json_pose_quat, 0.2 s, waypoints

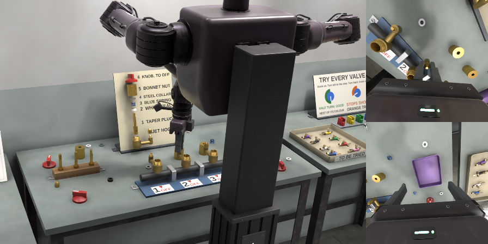R 395 -386 174, 0 0 -100, -10 -100 0, 110. L 322 5 95, 0 0 -100, 72 -69 0, 16. Base. Camera -1121 742 896, 82 -42 -40, -43 -90 6
{"right": {"position": [0.395, -0.386, 0.174], "rotation": [0.001, 0.999, -0.049, -0.001], "gripper": 0.110}, "left": {"position": [0.322, 0.005, 0.095], "rotation": [0.001, -0.920, -0.393, -0.001], "gripper": 0.016}, "base": [0.000, 0.000, 0.000]}

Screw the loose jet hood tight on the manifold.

{"left": {"position": [0.322, 0.005, 0.096], "rotation": [0.001, -0.929, -0.370, -0.001], "gripper": 0.027}}
